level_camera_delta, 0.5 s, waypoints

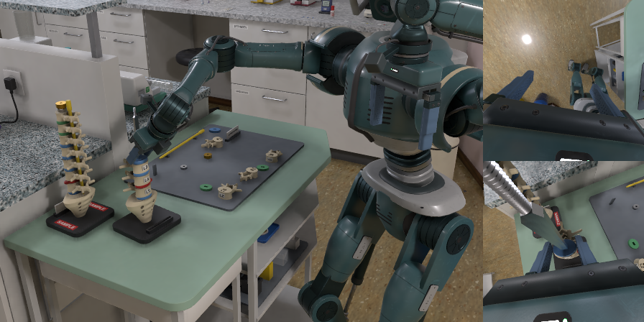R -277 625 1321, -53 75 40, 61 0 79, 45. L 257 378 880, 0 100 0, -46 0 89, 110. Base. Camera 1639, -1 44 90, 100 2 0

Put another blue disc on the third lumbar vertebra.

R499501500500500499514 L500500500 B500500500
